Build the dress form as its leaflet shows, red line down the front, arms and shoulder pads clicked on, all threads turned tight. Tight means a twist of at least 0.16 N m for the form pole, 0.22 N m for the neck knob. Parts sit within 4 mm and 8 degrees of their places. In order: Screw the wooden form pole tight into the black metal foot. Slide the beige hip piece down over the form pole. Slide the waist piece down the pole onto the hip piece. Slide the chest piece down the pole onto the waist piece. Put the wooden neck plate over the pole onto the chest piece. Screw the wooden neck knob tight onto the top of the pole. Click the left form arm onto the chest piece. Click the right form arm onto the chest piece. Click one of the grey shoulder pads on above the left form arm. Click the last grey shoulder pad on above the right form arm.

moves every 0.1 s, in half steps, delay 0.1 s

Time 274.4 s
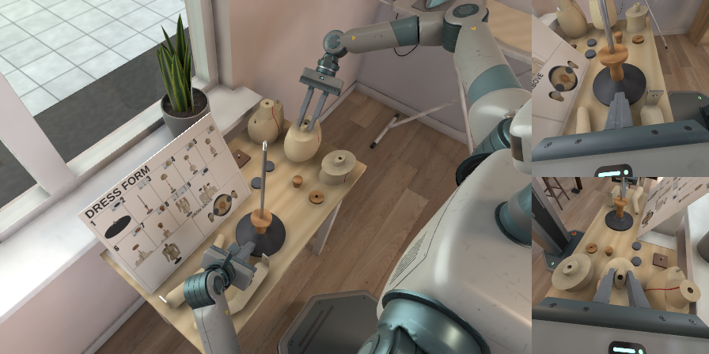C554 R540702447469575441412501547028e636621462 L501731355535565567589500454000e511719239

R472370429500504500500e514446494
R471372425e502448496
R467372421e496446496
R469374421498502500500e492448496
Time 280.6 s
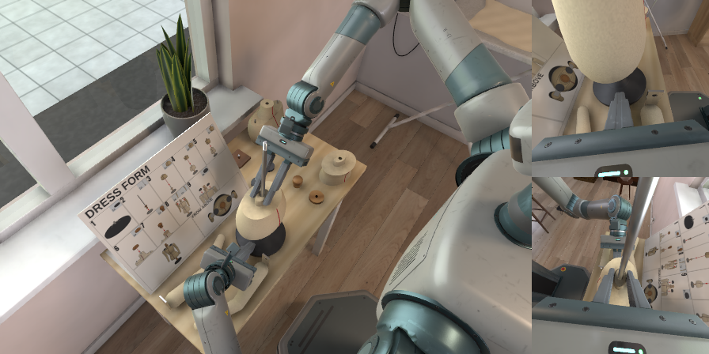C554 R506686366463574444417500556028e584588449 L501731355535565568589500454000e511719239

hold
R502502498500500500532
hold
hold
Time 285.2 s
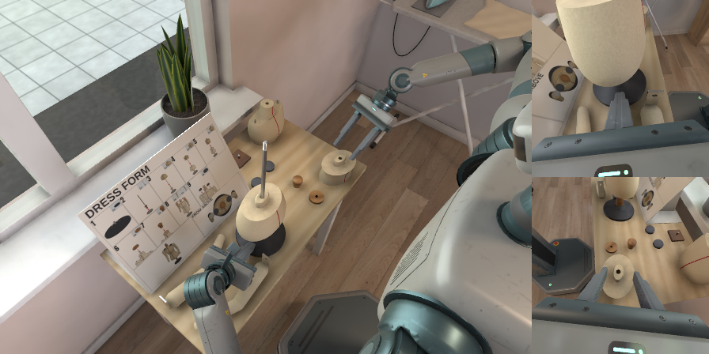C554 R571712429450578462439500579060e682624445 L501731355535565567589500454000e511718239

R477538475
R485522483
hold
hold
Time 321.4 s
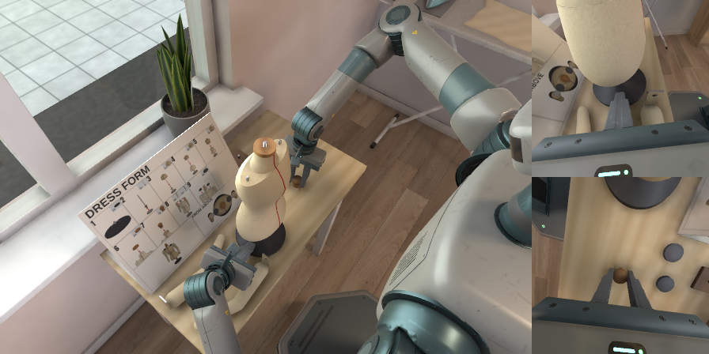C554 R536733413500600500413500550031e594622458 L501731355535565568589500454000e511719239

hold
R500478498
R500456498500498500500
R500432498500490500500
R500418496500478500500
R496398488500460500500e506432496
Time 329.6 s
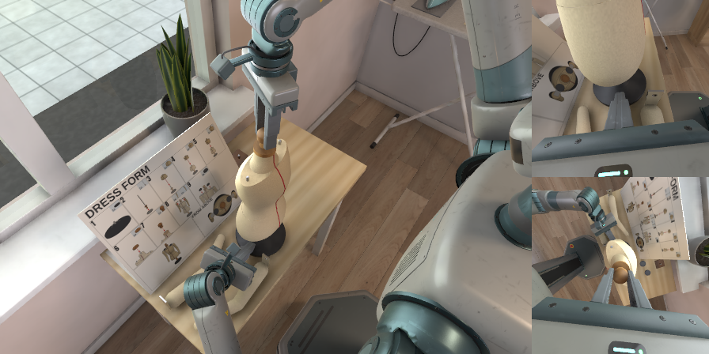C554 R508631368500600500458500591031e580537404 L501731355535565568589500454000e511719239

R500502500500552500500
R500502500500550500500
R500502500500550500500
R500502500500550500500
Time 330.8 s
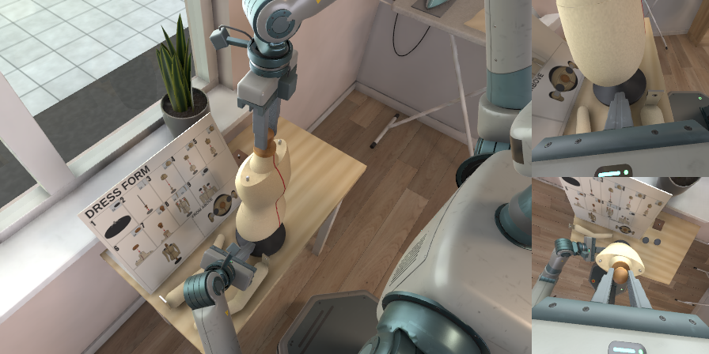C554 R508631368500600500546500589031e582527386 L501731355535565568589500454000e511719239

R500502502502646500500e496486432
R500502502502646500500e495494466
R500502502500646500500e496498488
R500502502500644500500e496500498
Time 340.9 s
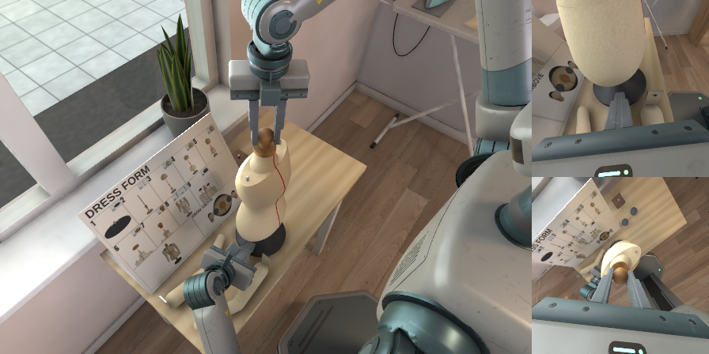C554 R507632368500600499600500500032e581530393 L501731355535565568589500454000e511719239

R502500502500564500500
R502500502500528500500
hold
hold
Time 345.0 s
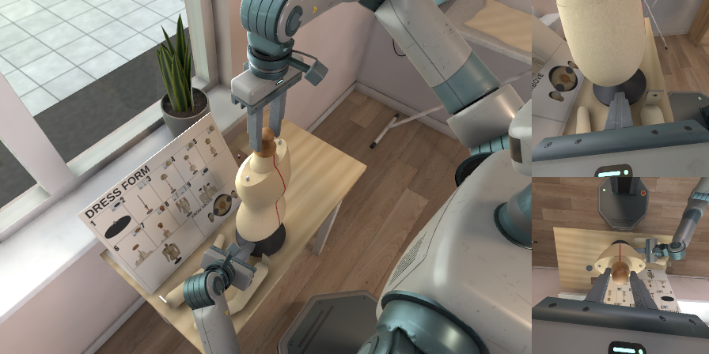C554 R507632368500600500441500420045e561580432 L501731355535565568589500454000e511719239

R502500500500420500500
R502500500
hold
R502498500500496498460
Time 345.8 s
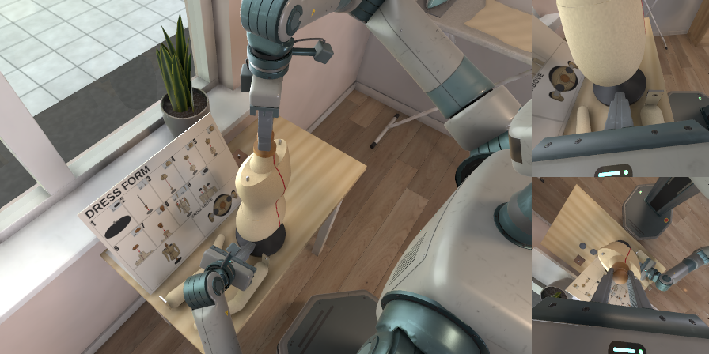C554 R507632368500600500492500400032e558586432 L501731355535565568589500454000e511719239

R500500500500566500500e528440491
R502500500500606500500
R502500500500630500500
R500500500500640500500e524446487
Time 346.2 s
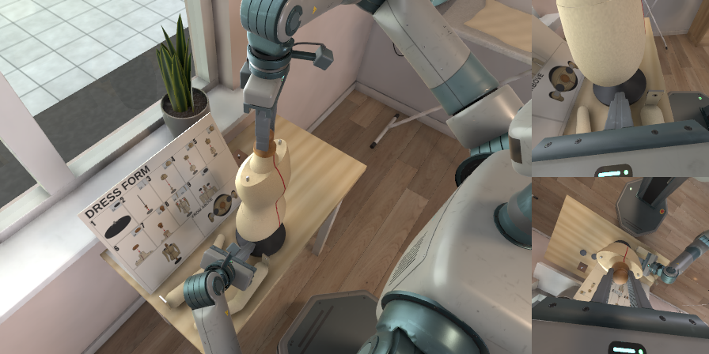C554 R507632368500600500466500406032e561579432 L501731355535565568589500454000e511719239

R500500500500644500500
R502500500500644500500
R502500500500642500500
R500500500500640500500
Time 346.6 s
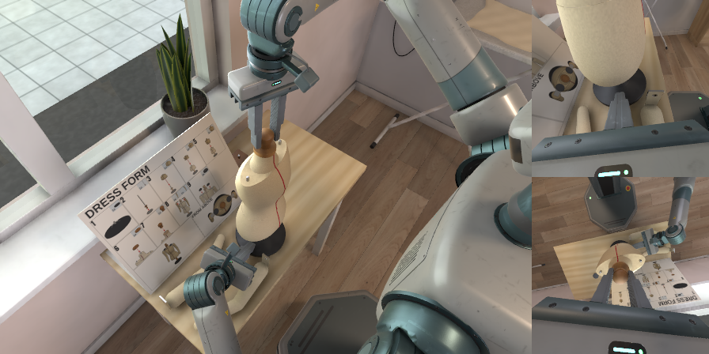C554 R507632368500600500415500447032e565571430 L501731355535565568589500454000e511719239

R500500500500642500500
R500500500500644500500
R500500500500644500500e521448473
R500500500500632500500
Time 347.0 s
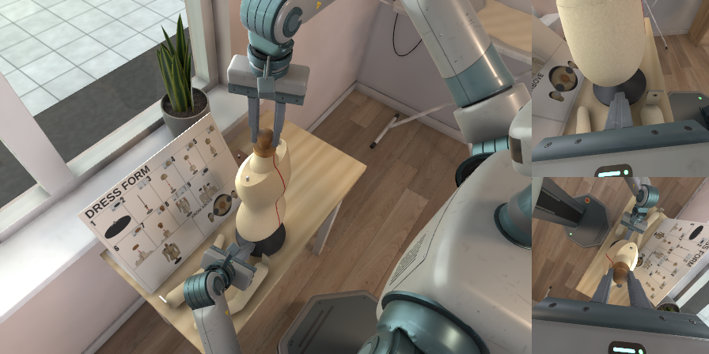C554 R507632368500600500402500520032e569563427 L501731355535565568589500454000e511719239

R500500500500604500500
R500500500500578500500
R500500500500560500500
R500500500500552500500
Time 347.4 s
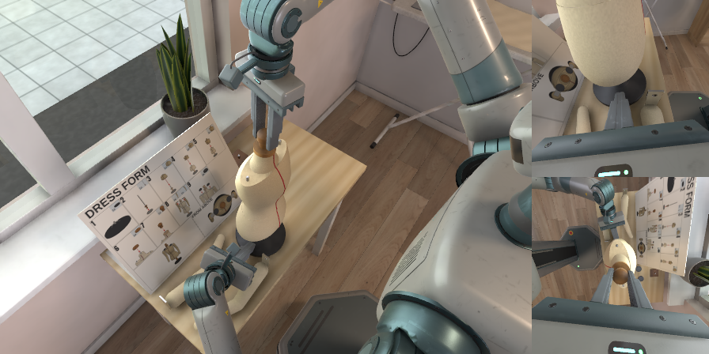C554 R507632368500600500440500580032e572557423 L501731355535565568589501454000e511719239

R500500500500548500500
R500500500500548500500e507480484
R500500500500548500500
R500500500500548500500
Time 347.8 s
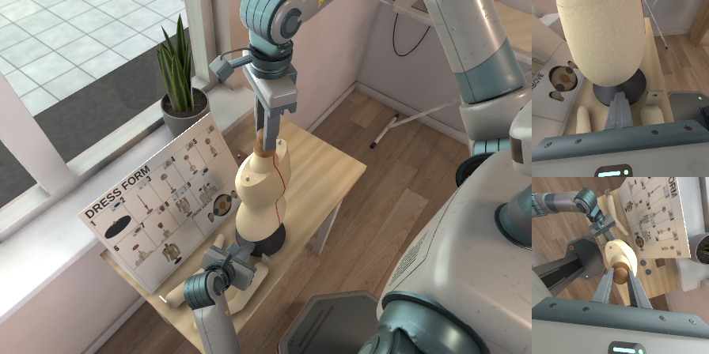C554 R507632368500600500461500592032e573554421 L501731355535565568589500454000e511719239

R500500500500548500500
R500500500500548500500
R500500500500548500500
R500500500500560500500e509474476
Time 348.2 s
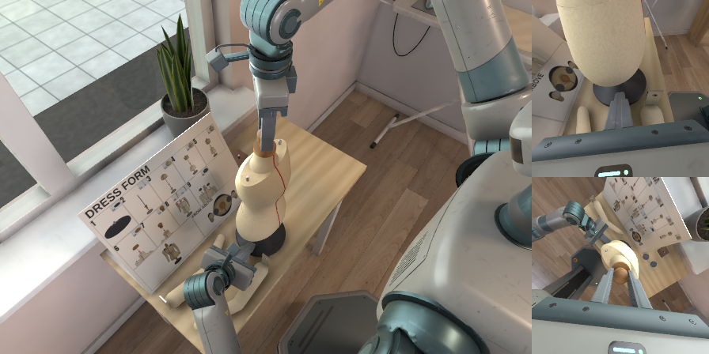C554 R507632368500600500490500600032e574550418 L501731355535565568589500454000e511719239

R500500500500588500500
R500500500500614500500
R500500500500634500500e518444441
R500500500500642500500
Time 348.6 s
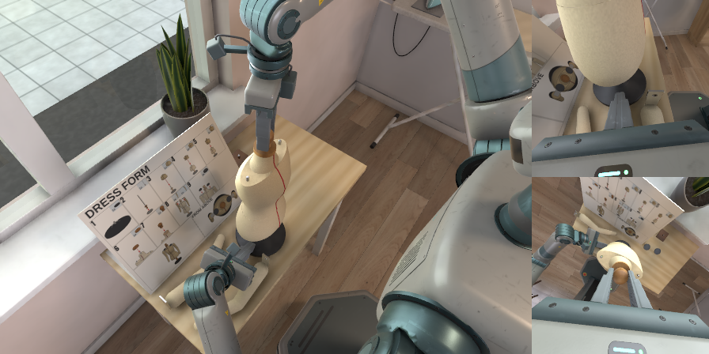C554 R507632368500600500531500595032e576545414 L501731355535565568589500454000e511719239

R500500500500644500500
R500500500500644500500e517444419
R500500500500644500500
R500500502502646500500
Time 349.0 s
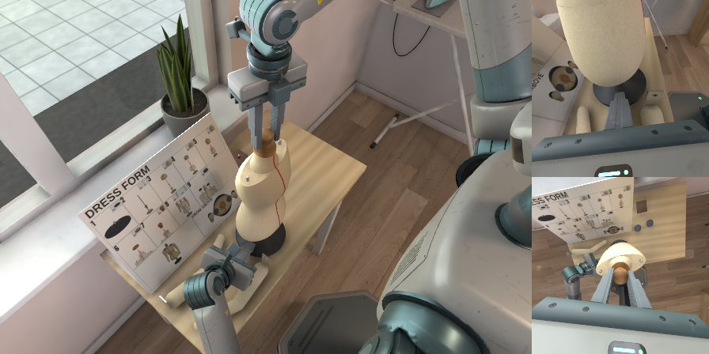C554 R507632368500600500588500547032e579536403 L501731355535565568589500454000e511719239

R500500502502646500500
R500500502502626500500
R500500502502584500500
hold
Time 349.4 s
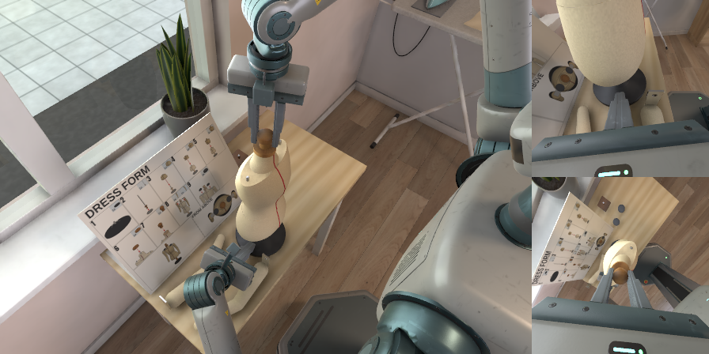C554 R507632368500600499596500471032e581529389 L501731355535565568589500454000e511719239

hold
hold
hold
hold
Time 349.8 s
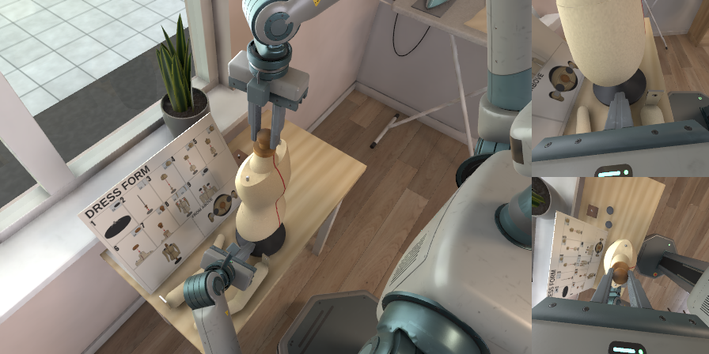C554 R507632368500600500589500454032e582527385 L501731355535565568589500454000e511719239

R502500502500498500513
hold
hold
R502498500
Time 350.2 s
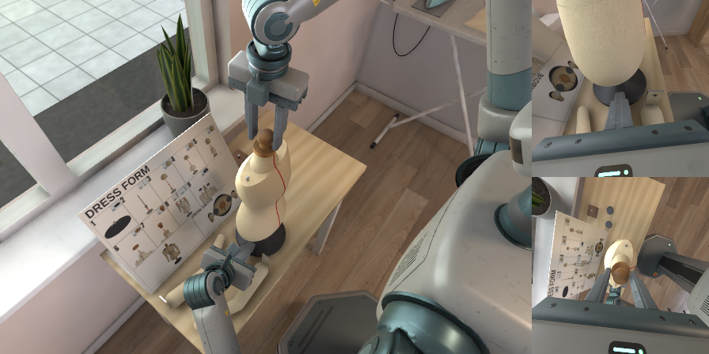C554 R507632368500600500589500454045e582527385 L501731355535565568589500454000e511719239

R502498500500480500500e495514530
R502500500500440500500e489542590
R502500500500398500500
R502500504500372500500
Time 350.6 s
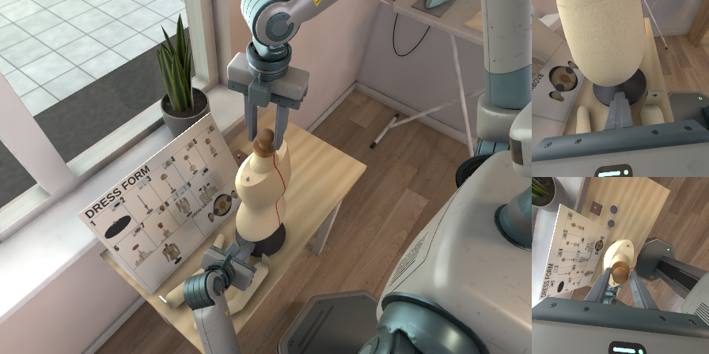C554 R507632367501600500595499469045e581529389 L501731355535564568589500454000e511719239

R502498504500360502500
R502498500500358500500
R502500500500356500500
R500500500500356500500
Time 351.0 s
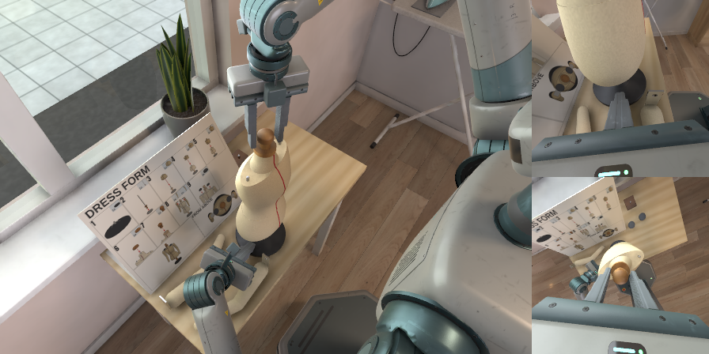C554 R507632368500600500591500542045e579538406 L501731355535565568589500454000e511719239

R500500502498356500500
R502500502498356500500
R502498502498356500500e476562553
R502500500500356500500
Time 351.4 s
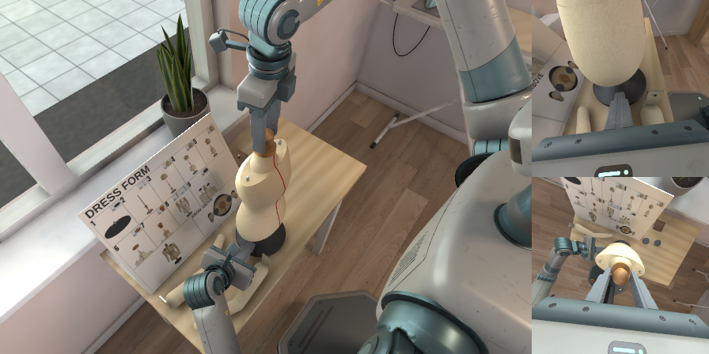C554 R507632368500600500535500594045e575548417 L501731355535565568589500454000e511719239

R502500500500356500500
R502500500500356500500
R502500500500356500500e475560535
R502500500498354500500
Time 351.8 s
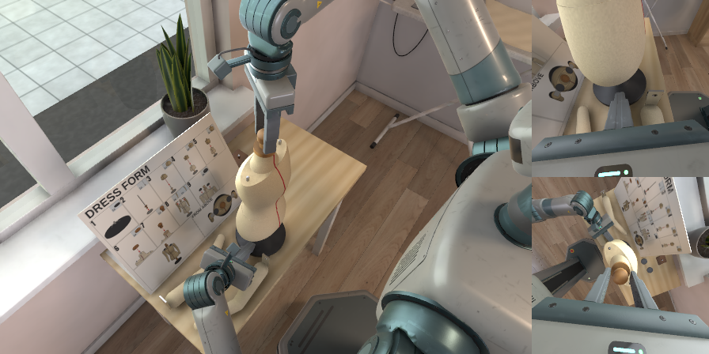C554 R507632368500600500459500591045e571558424 L501731355535565568589500454000e511719239

R502498500500368500500
R500498500500396500500
R500498500500424500500e490522508
R502500500500444500500e496508502
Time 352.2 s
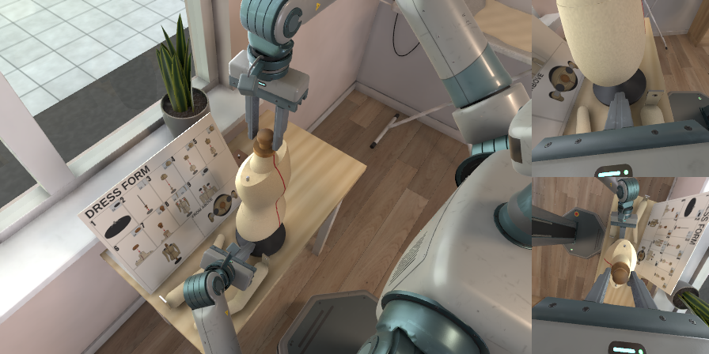C554 R507632368500600500411500545045e567566428 L501731355535565568589500454000e511719239

R502500500500452500500
R502500500500454500500
R502500500500448500500e492516506
R502500502500422500500
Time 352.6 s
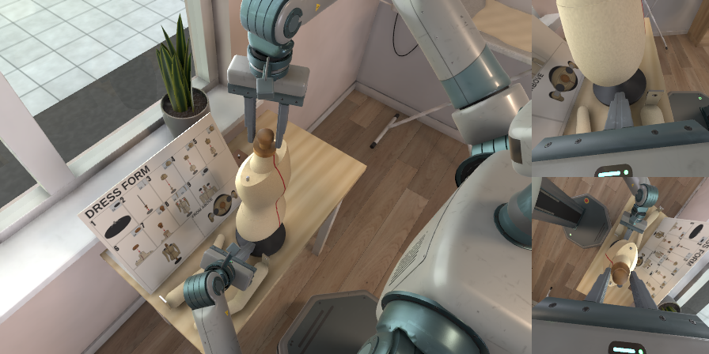C554 R507632368500600500402500519045e566568429 L501731355535565568589500454000e511719239

R502500502500394500500
R502500500500372500500e478548513
R502500500500360498500
R502498500500356498500
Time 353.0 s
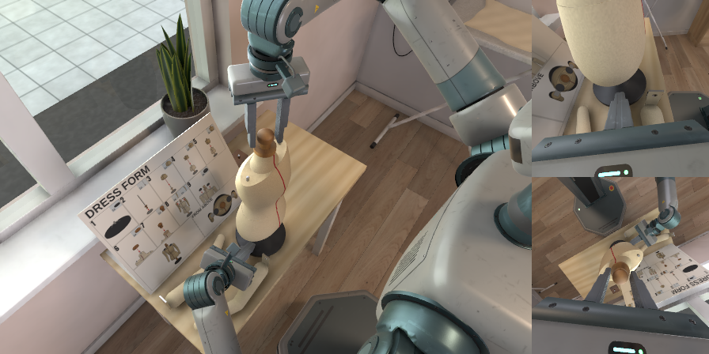C554 R507632368500600500407500464045e564573431 L501731355535565568589500454000e511719239

R500498500500356500500e476552509
R500500500500356500500
R502500500500366500500
R502500500500402500500
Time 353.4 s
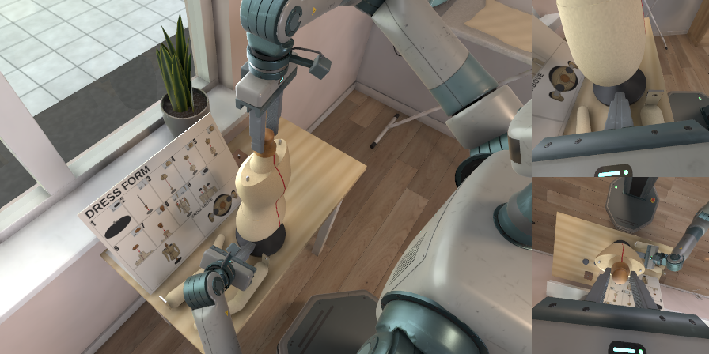C554 R507632368500600500459500409045e560581432 L501731355535565568589500454000e511719239

R502500500500444500500
R502500500
R502498500500494500460
R502498500500498500460
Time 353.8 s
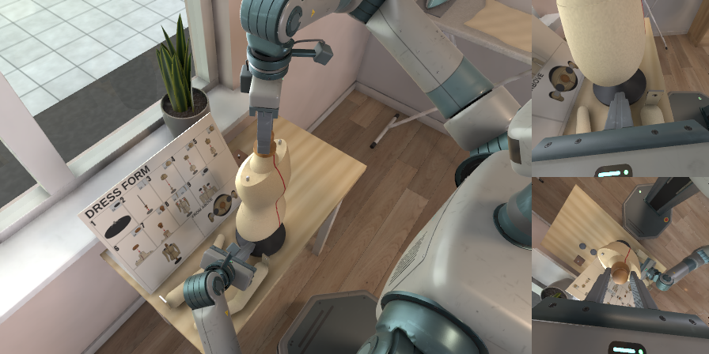C554 R507632368500600500491500400045e558586432 L501731355535565568589500454000e511719239

R502498502500500500460
R502500500500500500490
R502500500500510500490e508480498
R502500500500548500490e522448493
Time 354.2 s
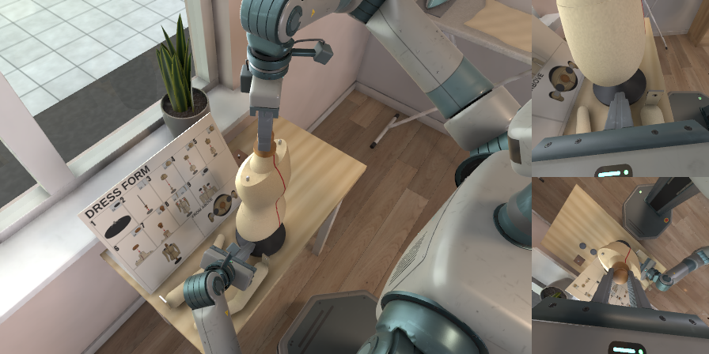C554 R507632368500600500492500400031e558586432 L501731355535565568589500454000e511719239

R502500500500590500500
R502500500500624500500e530434487
R502500500500638500500
R502500500500642500500
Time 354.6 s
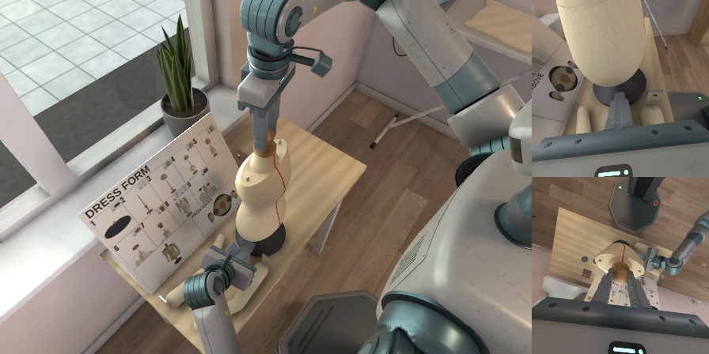C554 R507632368500600500448500414031e562578432 L501731355535565568589500454000e511719239

R502500500500644500500e523446483
R500500500500642500500e519456485
R500500500500642500500
R500500500500642500500
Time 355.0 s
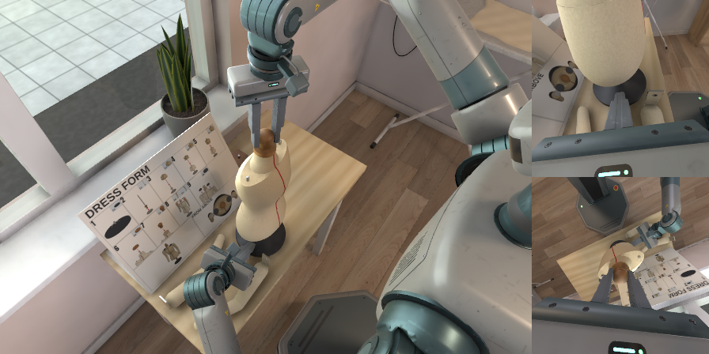C554 R507632368500600500406500466031e566569429 L501731355535565568589500454000e511719239

R500500500500644500500
R500500500500644500500
R500500500500640500500e521446471
R500500500500616500500
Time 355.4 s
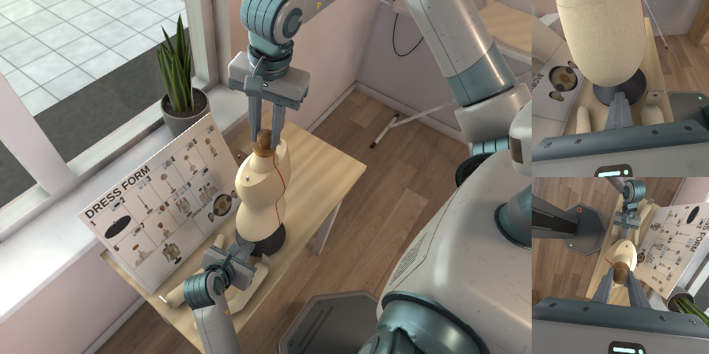C554 R507632368500600500413500550031e569563427 L501731355535565568589501454000e511719239

R500500500500588498500
R500500500500564500500
R500500500500554500500
R500500500500550500500
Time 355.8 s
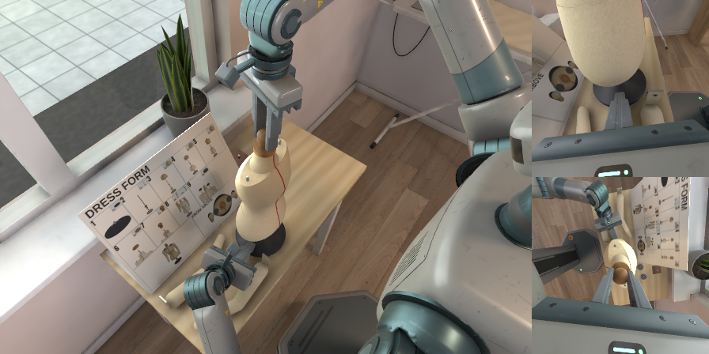C554 R507632368500600500444500583031e572556423 L501731355535565568589501454000e511719239

R500500500500548500500
R500500500500548500500
R500500500500548500500e507480482
R500500500500548500500
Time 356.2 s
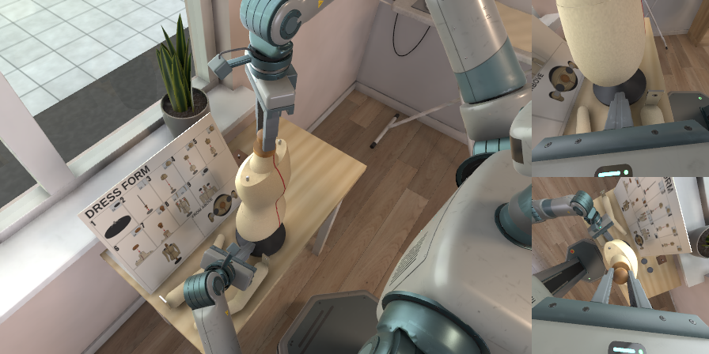C554 R508632368500600500471500596031e573553421 L501731355535565568589500454000e511719239

R500500500500548500500
R500500500500548500500
R500500500500552500500
R500500500500576500500e511468470
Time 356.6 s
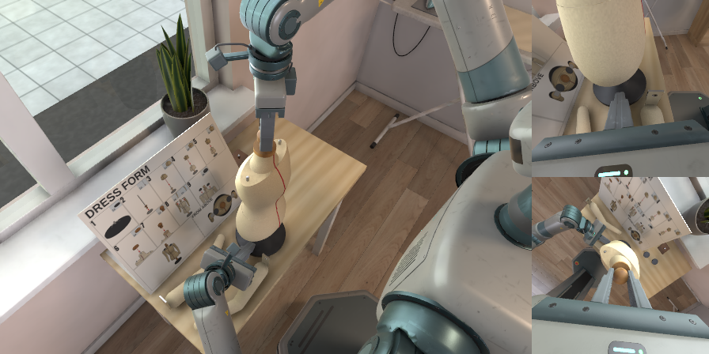C554 R508632368500600500494500600031e574550418 L501731355535565568589500454000e511719239

R500500500500604500500
R500500500500628500500
R500500500500638500500e518444437
R500500500500644500500
